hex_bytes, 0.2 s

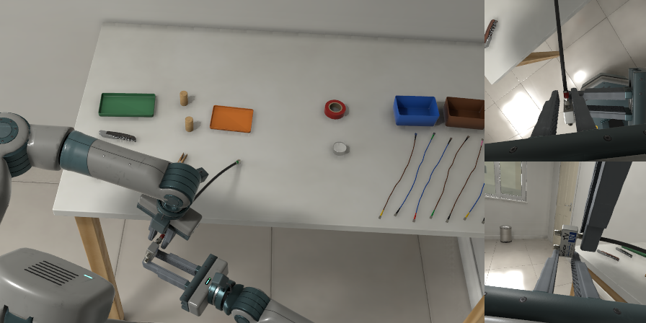R -158 1283 710, -87 8 49, 49 1 87, 24. L -141 1238 738, -22 97 12, 85 25 -47, 24. Camera 1383, 3 79 61, 100 -4 0

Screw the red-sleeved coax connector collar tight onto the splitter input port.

8008017FA7FF800800FFC7FA7FC7F49988007FFD0E
